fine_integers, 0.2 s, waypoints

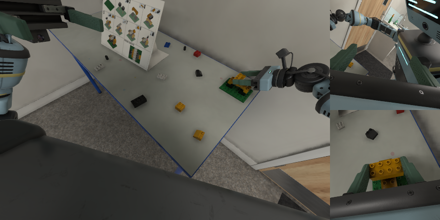R 696 -197 69, 42 73 -54, 86 -51 0, 62. L 376 223 361, -16 -98 -7, -94 13 33, 110. Base. Camera 209 18 452, 52 14 -84, 26 -97 0
69558,-19652,6858,-20874,-11925,-11357,6229,37625,22311,36081,13052,-10960,8131,11000,0,0,0

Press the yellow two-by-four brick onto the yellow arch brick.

69488,-19773,6560,-20893,-11931,-11334,5229,37664,22308,36068,13053,-10957,8127,11000,3,-10,1
